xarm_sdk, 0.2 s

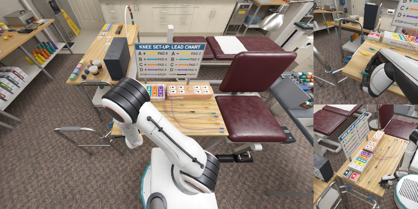R 356 426 -4, -1 46 -89, 100 2 0, 2, tips 25 50 153, 26 83 155, 9 62 105, -14 57 93, -30 56 84. Base. Head 0 54. Camera 12 157 864, 58 0 -81, 0 -100 0
arm.set_servo_cartesian([356.5, 426.2, -3.6, 179.8, -27.2, 91.4])
arm.set_gripper_position(10)
arm.move_thumb(25.5, 49.6, 152.8)
arm.move_index(25.8, 83.3, 155.2)
arm.move_middle(9.2, 61.6, 104.7)
arm.move_ring(-14.2, 57.1, 93.2)
arm.move_little(-30.2, 55.9, 84.1)
base.move(0.0, 0.0, 0.0)
head.move(0.1, 54.5)

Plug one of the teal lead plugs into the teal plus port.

arm.set_servo_cartesian([355.5, 425.1, -8.4, 179.7, -27.1, 91.3])
arm.set_gripper_position(0)
arm.move_thumb(25.5, 56.5, 151.8)
arm.move_index(26.8, 76.3, 153.2)
arm.move_middle(9.2, 60.6, 100.2)
arm.move_ring(-14.3, 56.9, 90.0)
arm.move_little(-29.1, 55.9, 80.5)
base.move(0.1, 0.1, 0.0)
